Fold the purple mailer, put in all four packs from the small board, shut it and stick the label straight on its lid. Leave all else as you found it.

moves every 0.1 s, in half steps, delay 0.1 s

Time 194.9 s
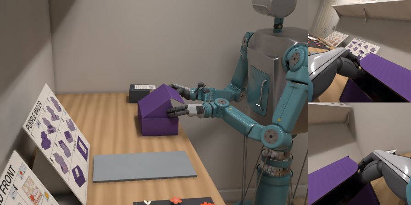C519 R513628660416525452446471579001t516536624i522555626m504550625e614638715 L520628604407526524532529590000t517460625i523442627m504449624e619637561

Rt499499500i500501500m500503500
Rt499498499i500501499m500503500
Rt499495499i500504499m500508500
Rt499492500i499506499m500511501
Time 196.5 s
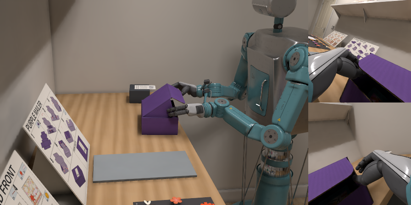C519 R522627665420533450442474577018t515530624i520563625m504563625e619637723 L520628605407526526533529590000t516460624i521444626m504449624e619637561

R458444540505490468500
R444432517503488470500i500501500
R434426502499488472500e382456499
R430426492499486472500
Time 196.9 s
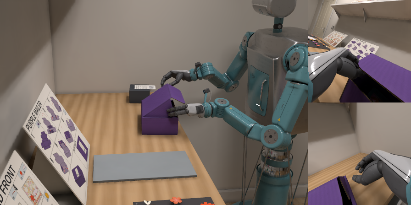C519 R514617674433551447432485572018t515530624i521563625m504563625e604628733 L520628605407526526533529590000t516460624i521444626m504449624e619637561

R433432486499484472500
R450458471500478476500
R468486459502472482500
R478506450501468484500
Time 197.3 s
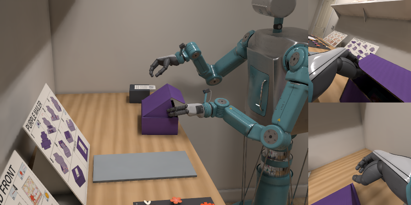C519 R502604670451563439422500563018t515530624i521563626m504563625e582618729 L520628605407526526533529590000t516460624i521444626m504449624e619637561

R483514446503468486500
R485518444503468486500
R485518446503468486500
R485518446503466486500
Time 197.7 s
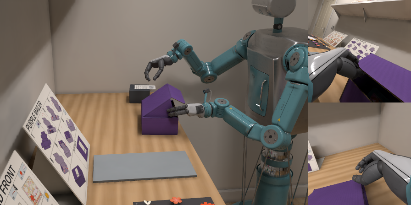C519 R498606659474569432410509543018t515530624i521563626m504563625e574614724 L520628605407526526533529590000t516460624i521444626m504449624e619637561

R485518446501466486500
R485520444501468486500
R487520445503470488500
R491524447503472488500
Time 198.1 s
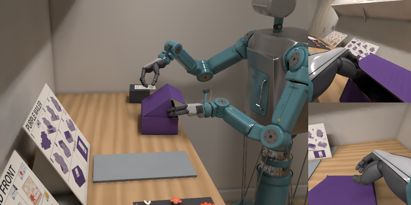C519 R496610647499571430404518520018t515530624i521563626m504563625e568610717 L520628605407526526533529590000t516460624i521444626m504449624e619637561

R494530453503474490500 Lt496486494i499516493m501500500
R503538468501484494500
R512540483
R511528495
